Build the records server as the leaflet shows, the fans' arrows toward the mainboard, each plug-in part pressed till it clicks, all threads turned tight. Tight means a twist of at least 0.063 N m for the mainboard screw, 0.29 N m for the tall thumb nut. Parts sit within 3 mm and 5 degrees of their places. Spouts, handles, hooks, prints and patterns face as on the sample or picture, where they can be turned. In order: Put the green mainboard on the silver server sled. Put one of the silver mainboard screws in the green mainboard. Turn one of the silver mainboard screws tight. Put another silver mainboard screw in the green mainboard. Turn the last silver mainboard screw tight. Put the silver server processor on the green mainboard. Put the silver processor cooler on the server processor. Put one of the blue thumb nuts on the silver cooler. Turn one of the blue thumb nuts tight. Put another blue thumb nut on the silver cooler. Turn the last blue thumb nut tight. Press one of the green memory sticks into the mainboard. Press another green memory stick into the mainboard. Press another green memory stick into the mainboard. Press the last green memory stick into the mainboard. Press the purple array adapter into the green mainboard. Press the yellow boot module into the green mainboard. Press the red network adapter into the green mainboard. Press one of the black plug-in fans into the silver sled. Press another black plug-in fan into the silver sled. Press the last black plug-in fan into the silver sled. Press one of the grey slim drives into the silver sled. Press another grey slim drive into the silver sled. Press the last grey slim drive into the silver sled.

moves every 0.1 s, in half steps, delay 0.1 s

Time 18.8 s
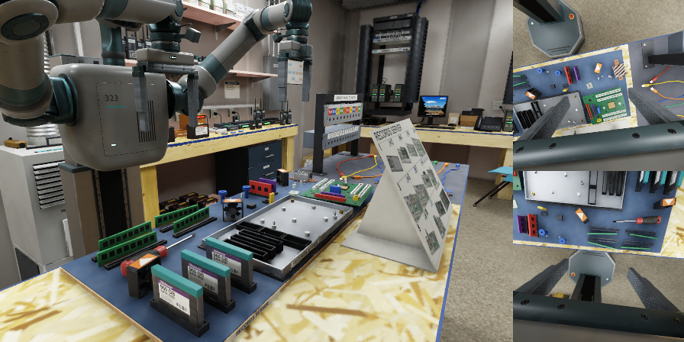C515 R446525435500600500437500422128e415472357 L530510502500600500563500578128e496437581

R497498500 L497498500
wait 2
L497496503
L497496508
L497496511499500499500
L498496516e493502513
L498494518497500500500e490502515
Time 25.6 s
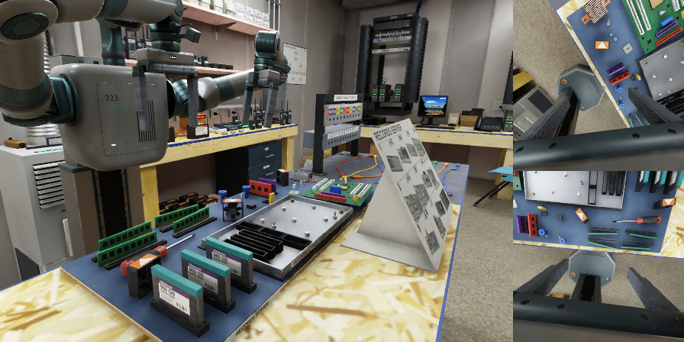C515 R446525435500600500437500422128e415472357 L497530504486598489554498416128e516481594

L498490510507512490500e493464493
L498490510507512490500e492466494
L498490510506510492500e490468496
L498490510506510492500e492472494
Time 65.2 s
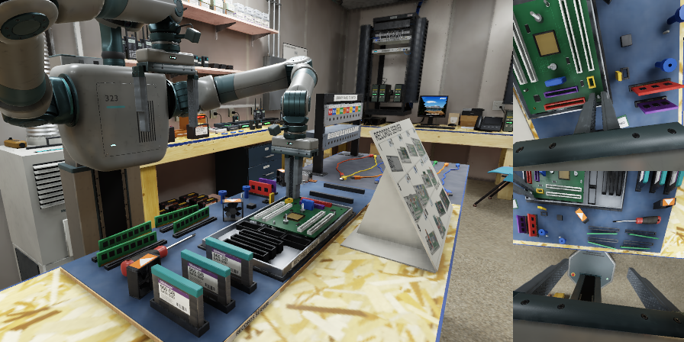C515 R446525435500600500437500422128e415472357 L525578462500600500418500557012e536484542

hold
hold
hold
L497498500500512500488
L497498500500530500500
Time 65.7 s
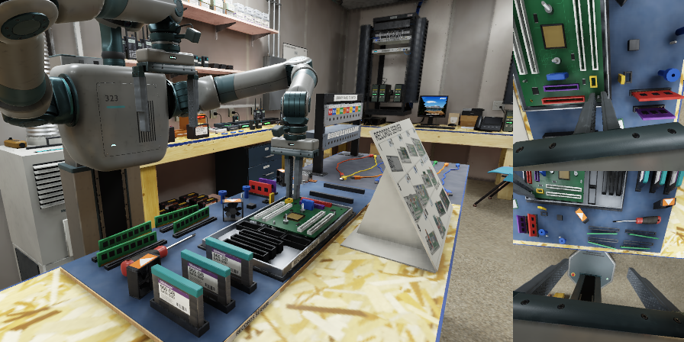C515 R446525435500600500437500422128e415472357 L525579462500600500414500551012e536484542

L499498499499568499500e500500497
L499498499500604500500
L499498499500628500500
L497498500500638500500e503512500
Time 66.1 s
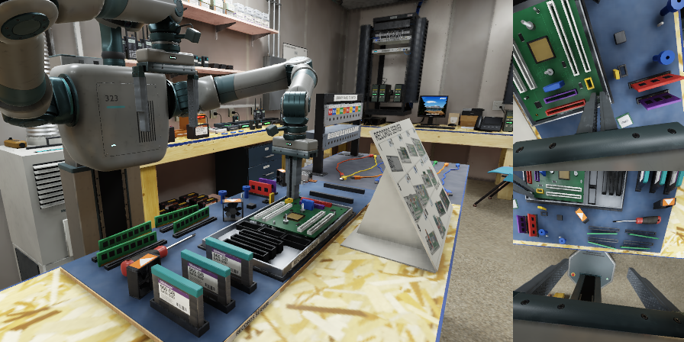C515 R446525435500600500437500422128e415472357 L525579462500600500435500576007e536484542

L497498500500640500500
L497498500500640500500
L499498501500642500500e501506499
L499498501500642500500
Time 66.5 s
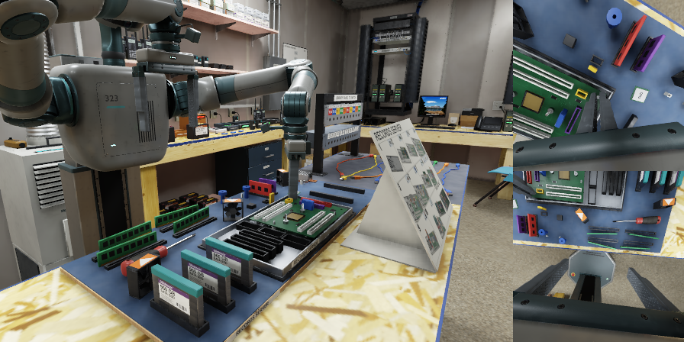C515 R446525435500600500437500422128e415472357 L525579462500600500512500599007e536487542

L499498501499642499500
L499498501500642497500e503512500
L499498501500642497500
L499498501501642499500e501504496
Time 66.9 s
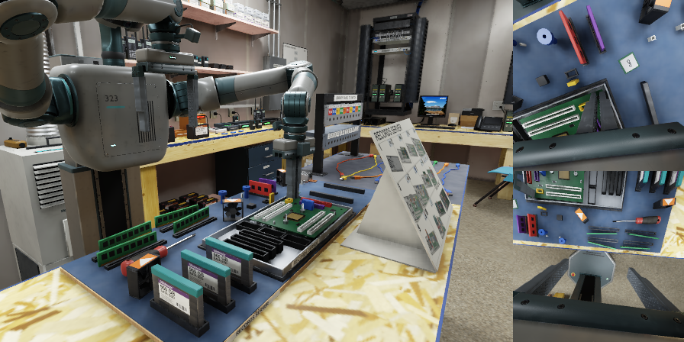C515 R446525434500600500437500422128e415472357 L525579461500600500582500558007e537488543

L499498501501640499500
L499498501501640499500
L499498501501640499500e501504496
L499498501500642500500
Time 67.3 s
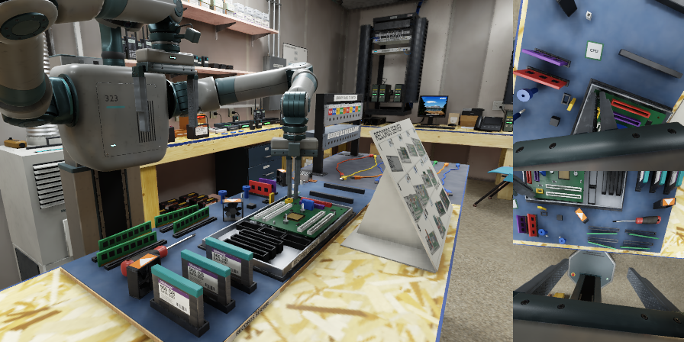C515 R446525434500600500437500422128e415472357 L525579461500600500598500478007e537489543

L499498501500642500500
L500498500500642500500e501508496
L500498500501642499500
L500498500500642497500
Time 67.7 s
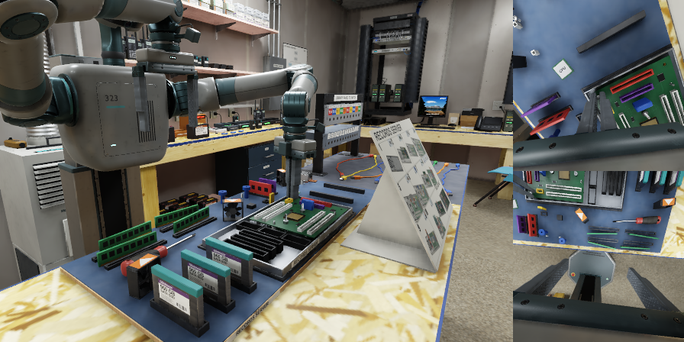C515 R446525435500600500437500422128e415472357 L525579462499600500549500413007e537491543

L500498500499642499500e501506501
L500498500499642499500
L500498500500640500500
L500498500499640499500e500504497
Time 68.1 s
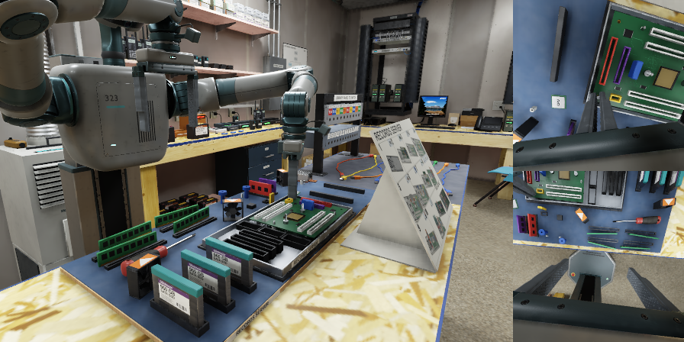C515 R446525435500600500437500422128e415472357 L525579462500600500468500405007e537491543

L500498500499642499500
L500498500499642499500
L500498500499640499500e501506501
L500498500500608500500
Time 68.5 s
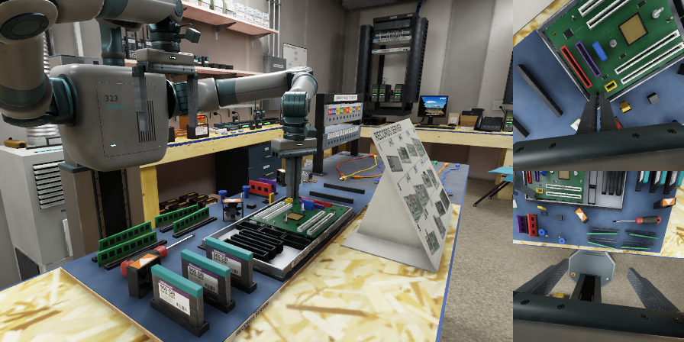C515 R446525435500600500437500422128e415472357 L525579462500600500408500460007e537493544

L500498500501564499500
hold
hold
hold
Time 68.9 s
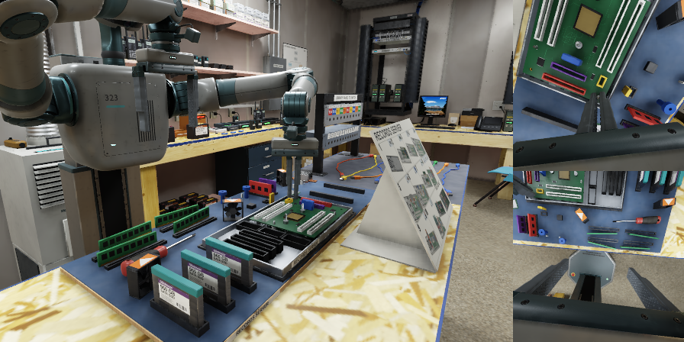C515 R446525435500600500437500422128e415472357 L525579462500600500400500507007e538493544

hold
L499496499499498499510
L499496499499490499505
L499494499499452499500
L499494499500408500500e500496497
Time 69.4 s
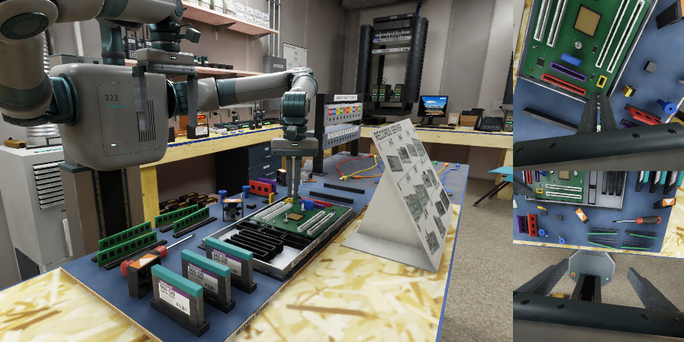C515 R446525435500600500437500422128e415472357 L525579462500600500400500505007e537493544

L500494500500376500500
L500494500500362500500e499490496
L497496503500358500500
L496496501500356500500
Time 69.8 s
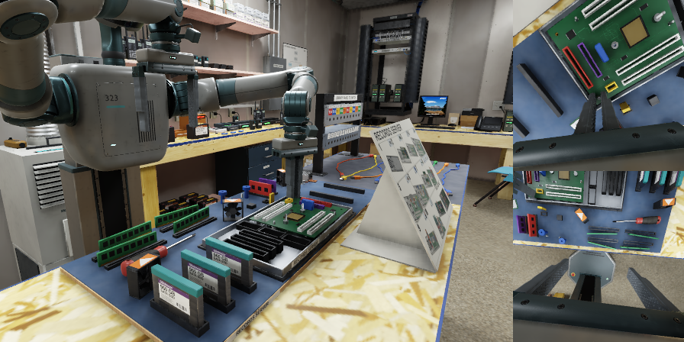C515 R446525434500600500437500422128e415472357 L526579461500600500420500440012e537492544

L496498501500356500500e499492490
L497498500500358500500
L497498500501358499500
L496498499500360500500e500494494
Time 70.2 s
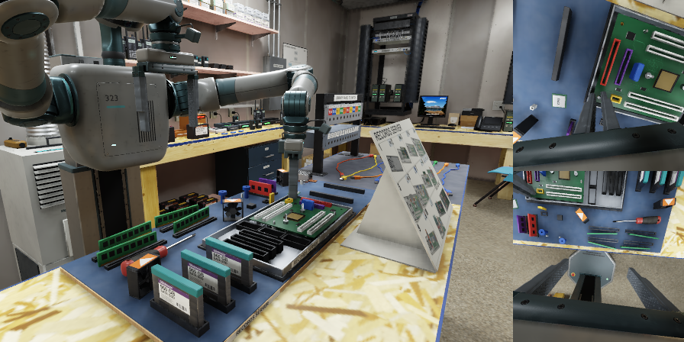C515 R446525435500600500437500422128e415472357 L525578462500600500503500400012e537491544

L497498500500360500500
L497498500500358500500
L497498500500358500500e499492493
L499498499500358500500
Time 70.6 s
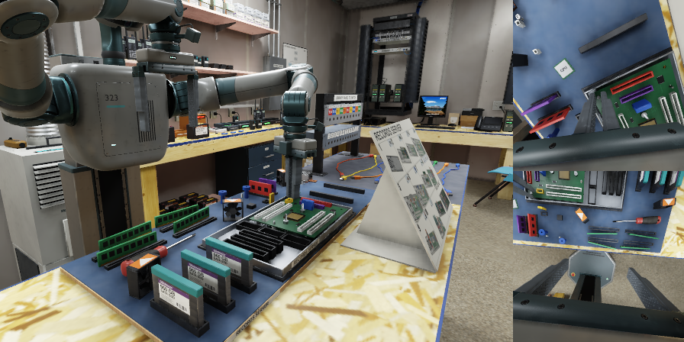C515 R446525435500600500437500422128e415472357 L525579462500600500569500427012e537490543

L499496499500358500500
L497496500500358500500e500496494
L497498500500358500500
L497498500500360500500e499490493
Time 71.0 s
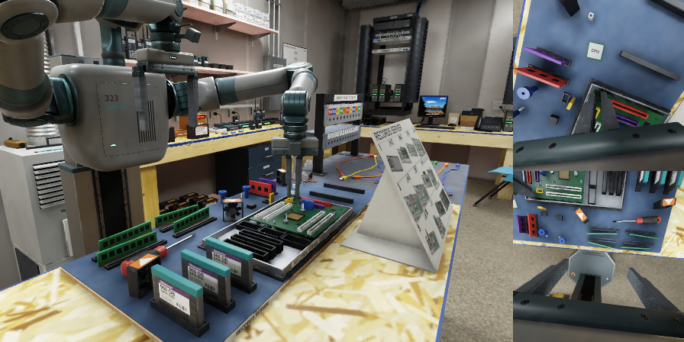C515 R446525435500600500437500422128e415472357 L525578462500600500600500502012e537489543

L497498500500360500500
L497498500500360500500e499488493
L497498500500358500500
L497498500500358500500
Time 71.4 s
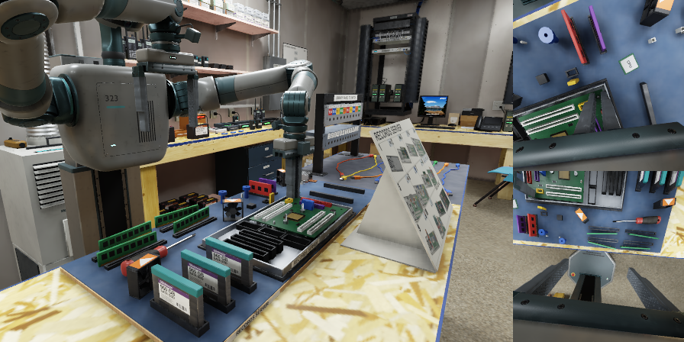C515 R446525435500600500437500422128e415472357 L525578462500600500566500575012e537487543

L497498500500358500500e499492493
L497498500500358500500
L497498500500358500500e499490496
L497498500500358500500
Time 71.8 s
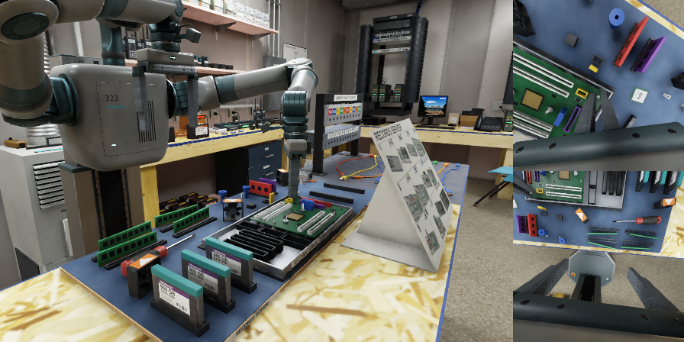C515 R446525435500600500437500422128e415472357 L525579462500600500488500599012e536485542

L497498500499360499500e499490496
L497498500499368499500
L497500500499406499500
L497502500500448500500
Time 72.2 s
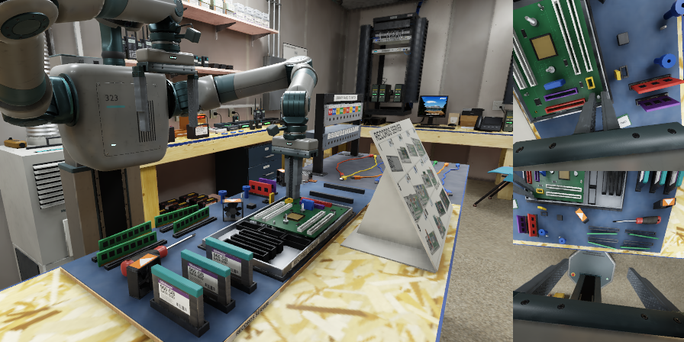C515 R446525435500600500437500422128e415472357 L525579462500600500420500560012e536484541

hold
L497500500500496500500
hold
hold
L499496501500512500488
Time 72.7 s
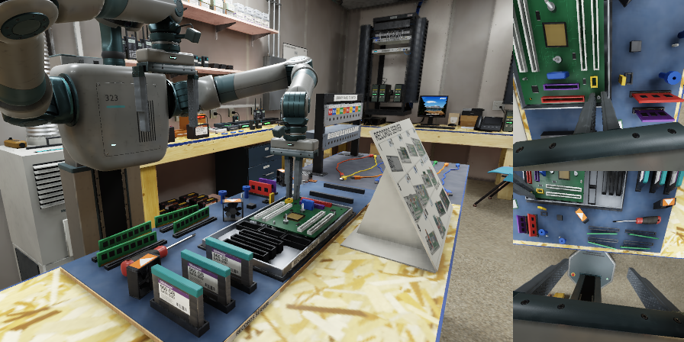C515 R446525435500600500437500422128e415472357 L525579462500600500412500548012e536484541

L499496501500530500500e500500497
L500496500500568500500
L500496500500606500500e501504499
L500496500500630500500
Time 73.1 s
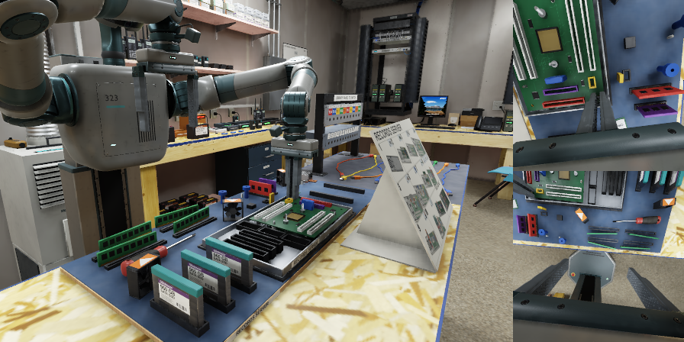C515 R446525435500600500437500422128e415472357 L525579462500600500422500562007e536484541

L500496500500640500500
L500496500499644499500e501508499
L499496501499646499500
L499496501500646497500
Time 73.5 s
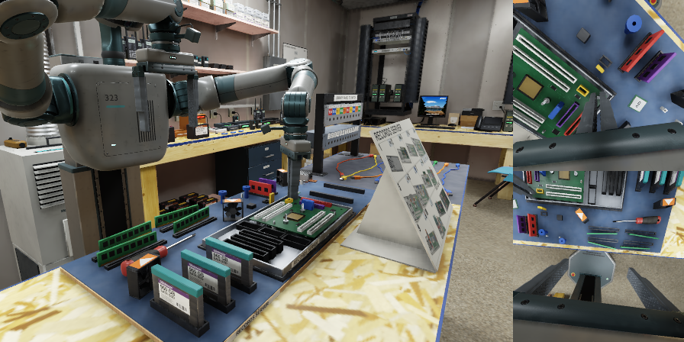C515 R446525435500600500437500422128e415472357 L525579462499600500489500599007e536486542

L499496501500644497500e501508496
L499496501501644499500
L499496501501644499500
L499496501501644499500e501508496
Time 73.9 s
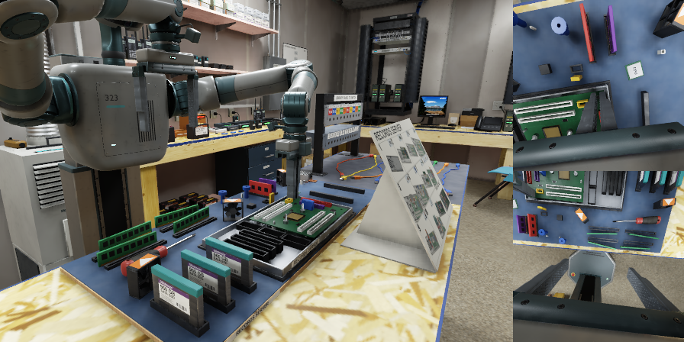C515 R446525435500600500437500422128e415472357 L525579462500600500575501566007e537488543

L499496501501644499500
L499496501501644499500e501504496
L499496501500644500500
L499496501500644500500e501506499
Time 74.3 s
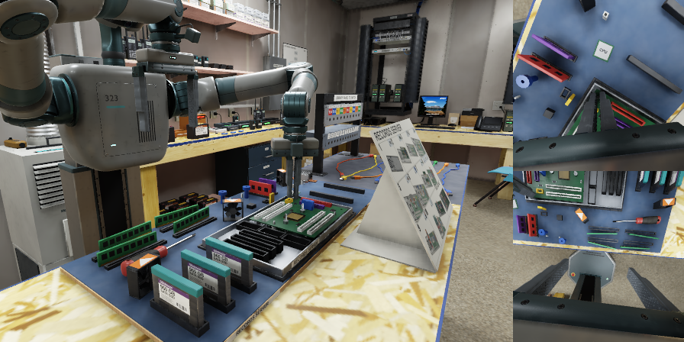C515 R446525435500600500437500422128e415472357 L525579462500600500600500497007e537489543

L499496501499646499500
L499496501499646499500e500504497
L500496500500644497500
L500496500500644497500
